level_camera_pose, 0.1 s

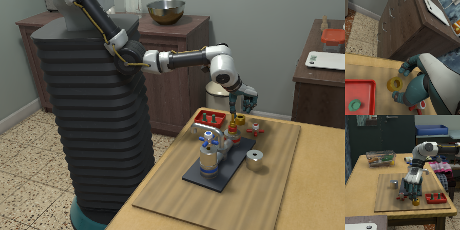R 201 627 1082, 0 100 -1, 80 1 60, 45, tips 15 17 124, 24 77 125, 6 77 125, -10 40 66, -21 39 60. Base. Camera 682, -3 50 87, 100 7 0
R550657520500600499580501560045t500500500i500500500m500500500r500500500l500500500 B500500500

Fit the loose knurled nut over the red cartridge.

R550661520500600499580501560045i500501500l499500500
